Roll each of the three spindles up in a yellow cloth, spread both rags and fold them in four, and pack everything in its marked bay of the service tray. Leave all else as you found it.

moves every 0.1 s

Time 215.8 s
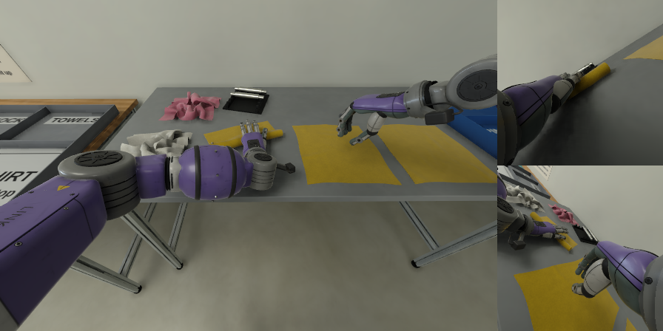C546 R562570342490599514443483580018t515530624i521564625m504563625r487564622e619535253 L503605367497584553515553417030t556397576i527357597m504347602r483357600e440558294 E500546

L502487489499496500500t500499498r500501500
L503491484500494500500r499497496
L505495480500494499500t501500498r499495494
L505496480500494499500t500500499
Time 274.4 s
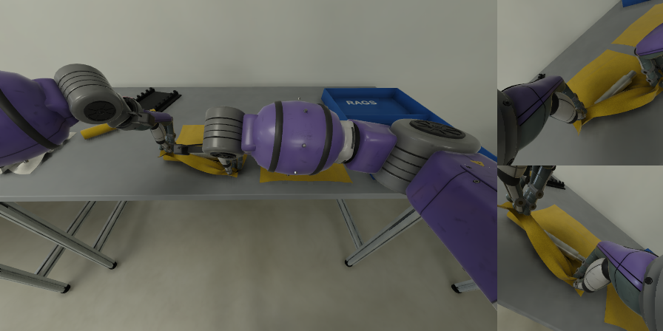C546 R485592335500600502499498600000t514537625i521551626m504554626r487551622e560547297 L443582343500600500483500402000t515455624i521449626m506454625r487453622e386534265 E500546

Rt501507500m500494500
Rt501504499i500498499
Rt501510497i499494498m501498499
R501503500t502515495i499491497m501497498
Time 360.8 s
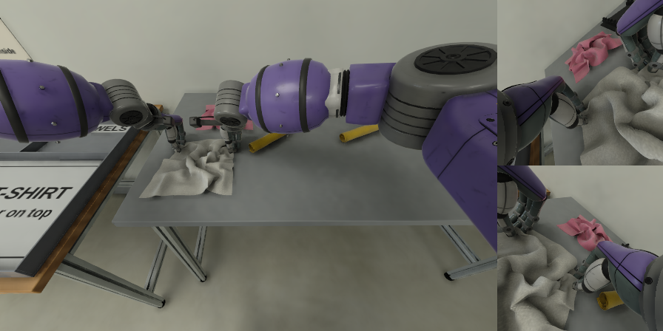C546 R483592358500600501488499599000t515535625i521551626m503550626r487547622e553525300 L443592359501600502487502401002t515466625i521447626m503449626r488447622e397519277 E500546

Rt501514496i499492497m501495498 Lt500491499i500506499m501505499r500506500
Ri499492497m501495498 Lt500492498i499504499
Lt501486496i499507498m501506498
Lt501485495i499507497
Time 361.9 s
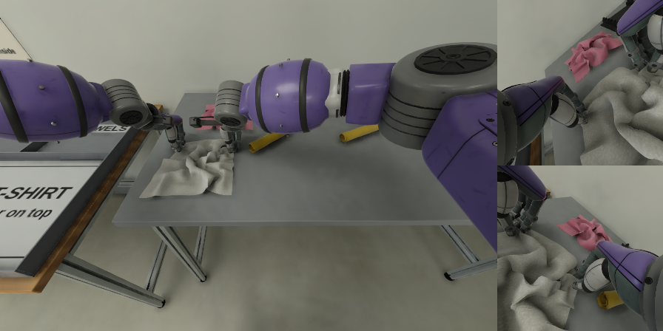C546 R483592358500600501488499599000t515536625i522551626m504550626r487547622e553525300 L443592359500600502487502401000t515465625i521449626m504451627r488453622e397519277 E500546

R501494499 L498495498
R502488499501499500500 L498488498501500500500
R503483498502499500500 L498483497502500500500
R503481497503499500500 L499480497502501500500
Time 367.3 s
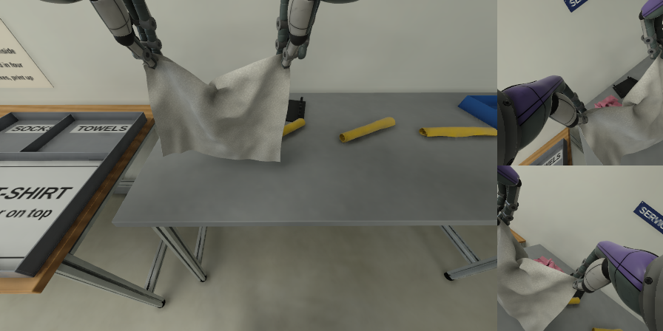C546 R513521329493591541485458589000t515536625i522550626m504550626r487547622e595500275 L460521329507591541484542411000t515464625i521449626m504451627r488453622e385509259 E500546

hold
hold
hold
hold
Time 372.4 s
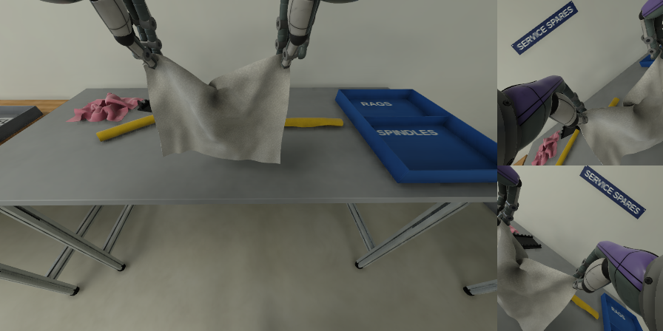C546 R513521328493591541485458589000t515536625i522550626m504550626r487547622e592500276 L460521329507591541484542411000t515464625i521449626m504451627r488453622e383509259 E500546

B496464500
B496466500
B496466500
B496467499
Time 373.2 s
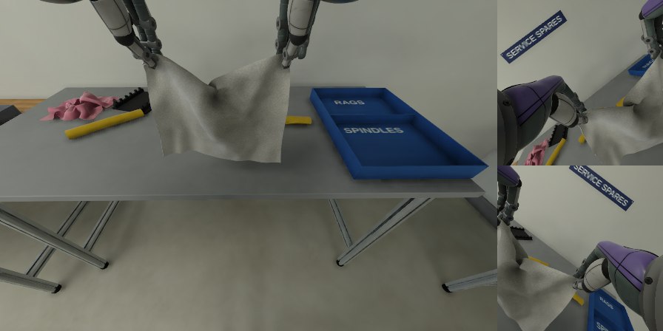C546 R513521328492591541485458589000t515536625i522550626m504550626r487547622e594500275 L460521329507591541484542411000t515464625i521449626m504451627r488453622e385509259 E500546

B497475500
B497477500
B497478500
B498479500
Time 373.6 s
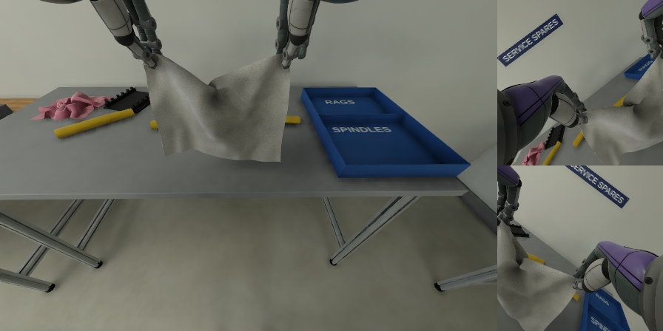C546 R513521328492591541485458589000t515536625i522550626m504550626r487547622e595500275 L460521329507591541484542411000t515464625i521449626m504451627r488453622e385509259 E500546

B498481500
B498484500
B498486500
B499488500
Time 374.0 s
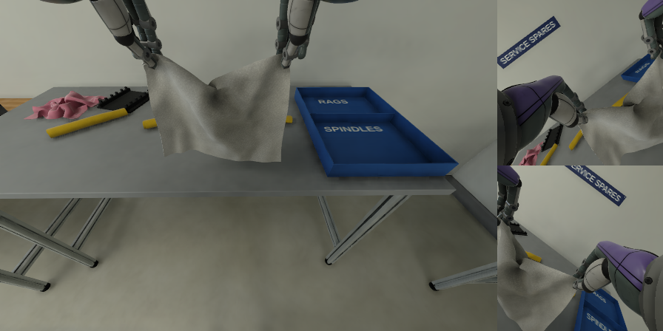C546 R513521328492591541485458589000t515536625i522550626m504550626r487547622e594500276 L460521329507591541484542411000t515464625i521449626m504451627r488453622e385509259 E500546

B499489500
B499491500
B499493500
B499496500
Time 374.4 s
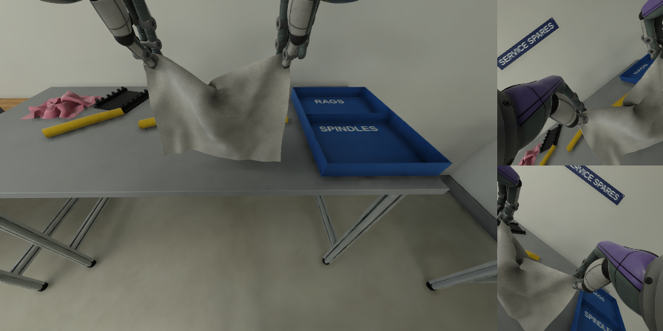C546 R513521328492591541485458589000t515536625i522550626m504550626r487547622e594500275 L460521329507591541484542411000t515464625i521449626m504451627r488453622e385509259 E500546

B500498500
hold
hold
hold
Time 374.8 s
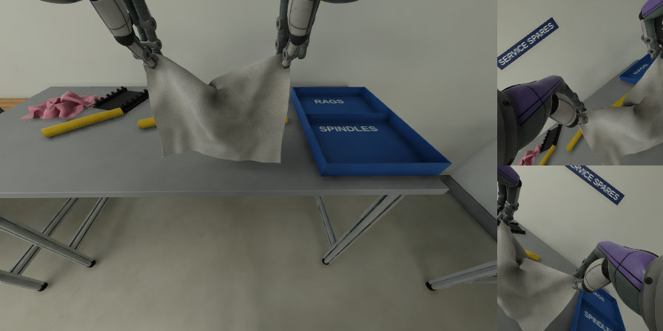C546 R513521328492591541485458590000t515536625i522550626m504550626r487547622e595500275 L460521329507591541484542411000t515464625i521449626m504451627r488453622e385509259 E500546

hold
hold
hold
hold
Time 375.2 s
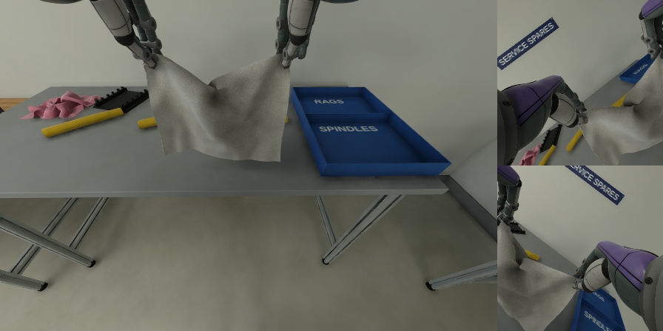C546 R513521328493591541485458589000t515536625i522550626m504550626r487547622e594500275 L460521329507591541484542411000t515464625i521449626m504451627r488453622e385509259 E500546

hold
hold
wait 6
R503501498499500500500 L501501498499500500500
R506502496497501500500 L502502496497499500500
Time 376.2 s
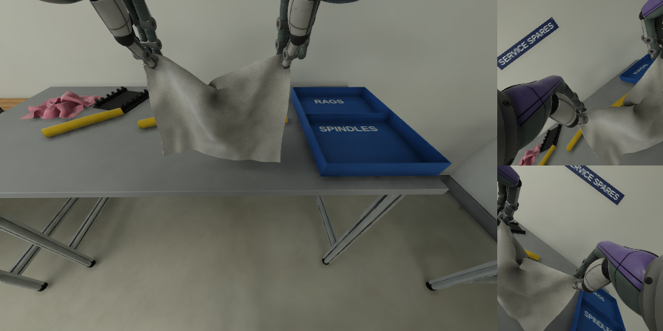C546 R513521328493591541485459590000t515536625i522550626m504550626r487547622e595500275 L460521328507591541484541410000t515464625i521449626m504451627r488453622e385509259 E500546

R509504494495501499500 L504504493495499501500
R512505492493501499500 L505505492493499502500
R513505491492501499500 L505505491493499501500
R513505491493501499500 L506505491493498501500
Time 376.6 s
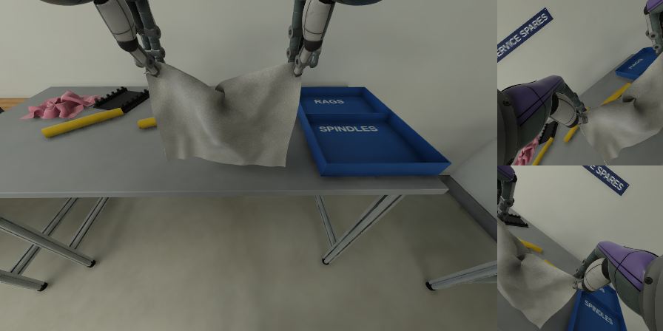C546 R518523325494594532485467593000t515536625i522550626m504550626r487547622e598501273 L462523325505594533485533407000t515464625i521449626m504451627r488453622e387507261 E500546

R513505492493501499500 L505505491492498501500e507499510
R513506492492501499500 L505505491492499501500e507500510
R513506492492502499500 L505506491492499501500e506497507
R513505491493502498500 L506506491493499501500e507496507
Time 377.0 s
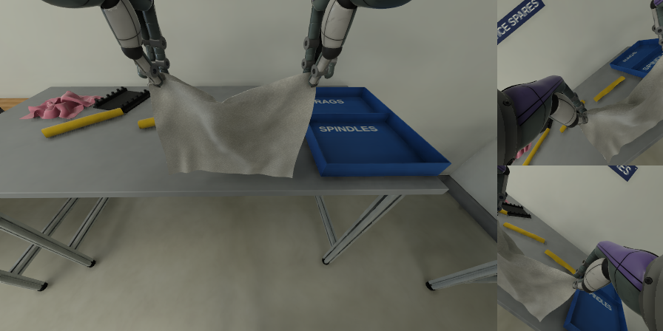C546 R523526321496597522487478597000t515536625i522550626m504550626r487547622e601502270 L464525321503597522487522403000t515464625i521449625m504451627r488453622e390506264 E500546

R513505491493501498500 L506506491493499501500
R513505491492501499500 L505505491493498501500
R513506492492501499500 L505505492492498501500
R513506492493501499500 L505505492492499501500
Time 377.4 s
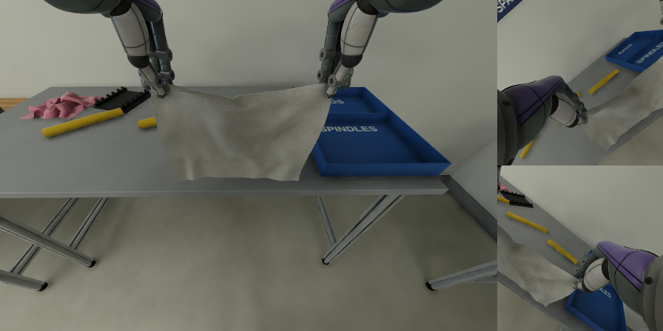C546 R528528317498599513488487598000t515536625i522550626m504550626r487547622e604503268 L466528317502599513489513402000t515464625i521449625m504451627r488453622e393504267 E500546

R510505493495501499500 L504504493494499501500
R507503495496501499500 L503503495496499501500
L502502497
R501500499
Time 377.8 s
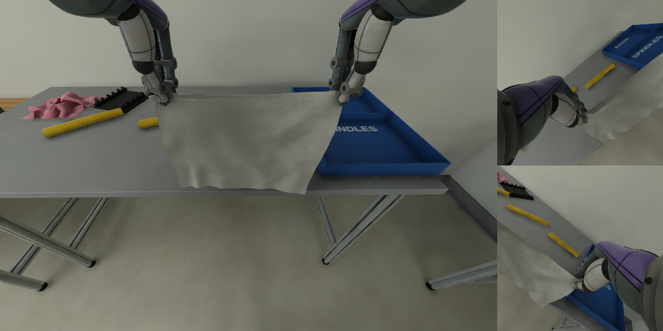C546 R532529314499600506489494599000t515536625i522550626m504550626r487547622e605504266 L468529314500600505490505401000t515464625i521449625m504451627r488453622e394503269 E500546

R500500500499500500500
R500500500
hold
hold
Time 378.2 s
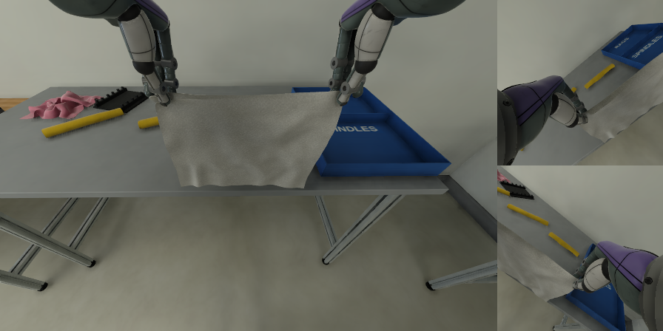C546 R532529314499600505489495599000t515536625i522550626m504550626r487547622e605504266 L468529314500600505490505401000t515464625i521449625m504451627r488453622e394503269 E500546

hold
hold
hold
hold
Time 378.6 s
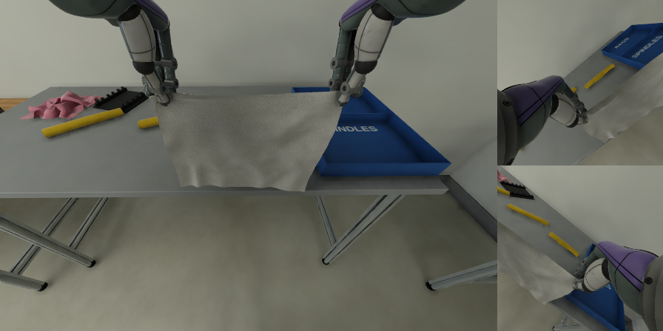C546 R532529314499600505489495599000t515536625i522550626m504550626r487547622e605504266 L468529314500600505490505401000t515464625i521449625m504451627r488453622e394503269 E500546

hold
hold
hold
hold
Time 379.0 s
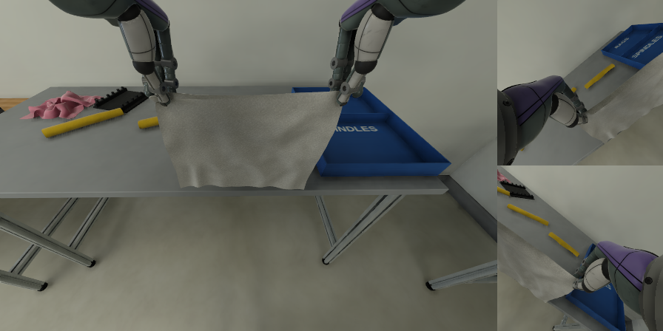C546 R532529314499600505489495599000t515536625i522550626m504550626r487547622e605504266 L468529314500600505490505401000t515464625i521449625m504451627r488453622e394503269 E500546

hold
hold
hold
hold
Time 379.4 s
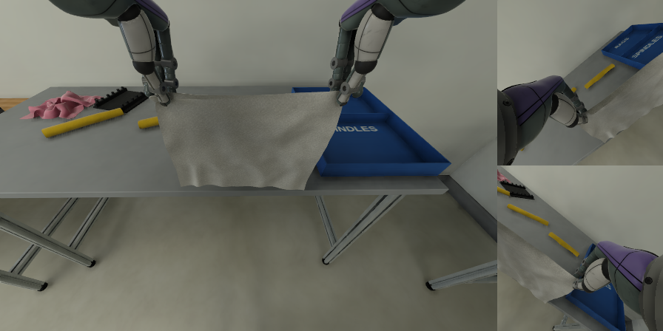C546 R532529314499600505489495599000t515536625i522550626m504550626r487547622e605504266 L468529314500600505490505401000t515464625i521449625m504451627r488453622e394503269 E500546

hold
hold
hold
hold
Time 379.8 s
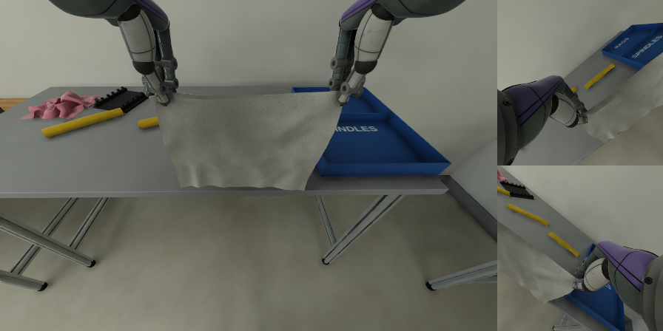C546 R532529314499600505489495599000t515536625i522550626m504550626r487547622e605504266 L468529314500600505490505401000t515464625i521449625m504451627r488453622e394503269 E500546

hold
hold
R500505500 L500505500
R500511499 L500511500499500500500
R500519499499500500500 L500518499498500500500
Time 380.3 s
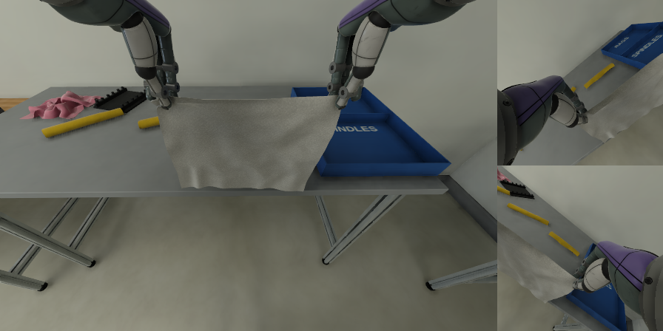C546 R532531314499600505489495599000t515536625i522550626m504550626r487547622e605505267 L468531314500600505490505401000t515464625i521449625m504451627r488453622e394504269 E500546

R500523499498500500500e503506499 L500523499498500500500
R500525499498500500500 L499525499498500500500
R500524499498500500500 L499525499498500500500
R500524501498500500500 L500524501498500500500e498508501
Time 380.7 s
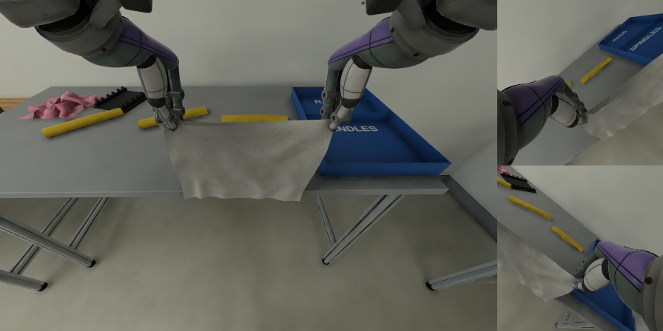C546 R532540314499600503489497599000t515536625i522550626m504550626r487547622e607508267 L468540313500600502490502401000t515464625i521449625m504451627r488453622e393509270 E500546

R501523504498500500500 L501523503e500507502
R501522507 L500521507499500500500e500508503
R500520511 L500520510e500509504
R500519514 L499519513
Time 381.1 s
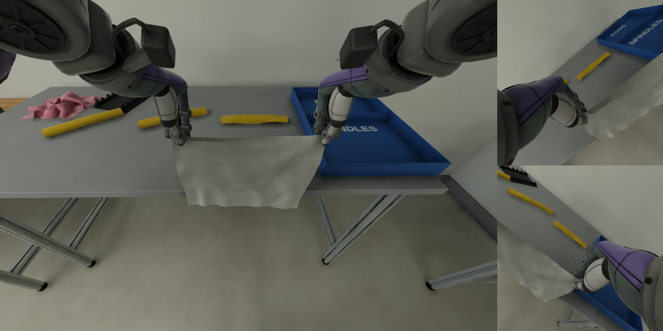C546 R532551316500600500489500599000t515536625i522550626m504550626r487547622e607512268 L468551316500600500490500401000t515464625i521449625m504451627r488453622e392512271 E500546

R500519516 L500519516
R500518517 L500518517
R500518518 L500518517
R500517518 L500517516
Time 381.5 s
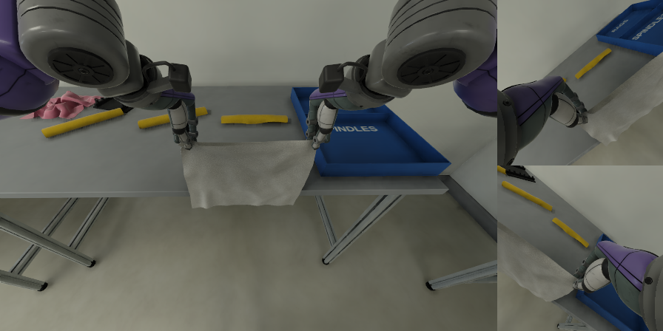C546 R532559324500600500489500599000t515536625i522550626m504550626r487547622e606516271 L468559323500600500490500401000t515464625i521449625m504451627r488453622e393517273 E500546

R500517518 L500518516
R500518518 L500518517
R500517517 L500517517
R501517518e495504506 L500517517
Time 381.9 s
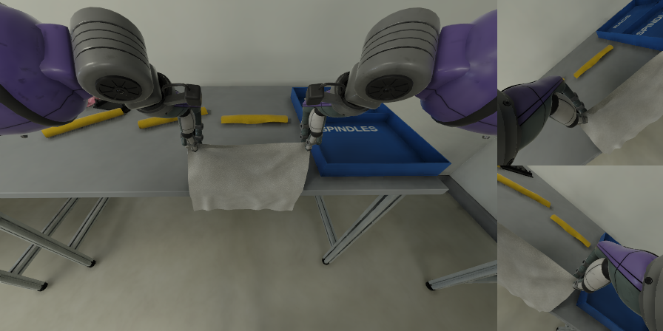C546 R532566331500600500489500599000t515536625i522550626m504550626r487547622e604520274 L468566330500600500490500401000t515464625i521450625m504452627r488453622e395521276 E500546

R500516519 L500516518e505505506
R500515520500500500500 L499516519e505503506
R500516520e496505506 L500515519e506505506
R500514521e493507508 L500514519e503503504
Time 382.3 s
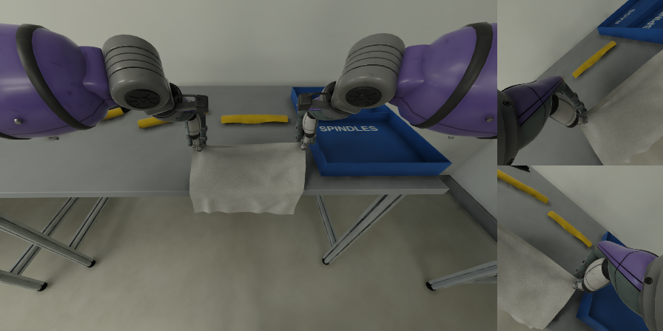C546 R532573339500600500489500599000t515536625i522550626m504550626r487547622e601522277 L468573338500600500490500401000t515464625i521449625m504452627r488453622e397523279 E500546

R500513521 L500513520e507508507
R500514521 L500513520e508510508
R501514521 L500514520e509507508
R500513521 L500513520e508506507
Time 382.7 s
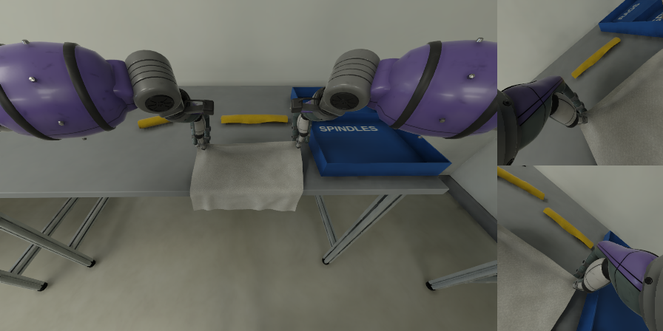C546 R532579348500600499489501599000t515536625i522550626m504550626r487547622e597525281 L468579346500600499490499401000t515464625i521449625m504452627r488453622e401526282 E500546

R500513521 L500512520
R500513521 L499514520
R500512522 L500512521
R500512522 L500512521
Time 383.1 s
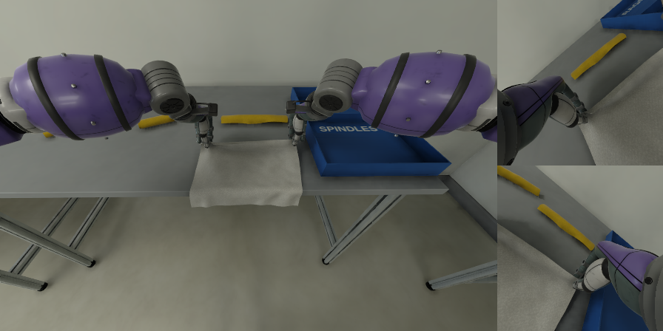C546 R532583356500600499489500599000t515536625i522550626m504550626r487547622e593528285 L468583354500600500490500401000t515464625i521449625m504452627r488453622e405529285 E500546

R500510523 L500511522
R500509523 L500509523
R500508523 L500508524
R501508524e484504510 L500507524
